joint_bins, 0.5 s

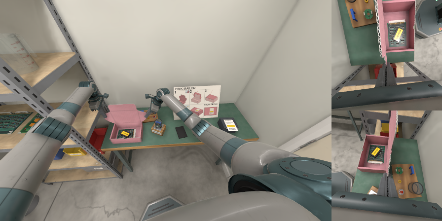R joints 43 13 -32 72 54 -82 -45, 731 -56 971, 16 50 -85, 95 -30 0, 2. L joints 68 13 -54 36 54 -89 -84, 805 244 995, 0 -1 -100, -99 16 0, 2. Torso joints 910. Base. Head -18 46. Camera 135 -25 1636, 66 -21 -72, -31 -95 0

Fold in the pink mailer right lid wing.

101 121 134 177 70 129 217 0 113 140 139 168 120 117 216 0 128 128 128 128 128 128
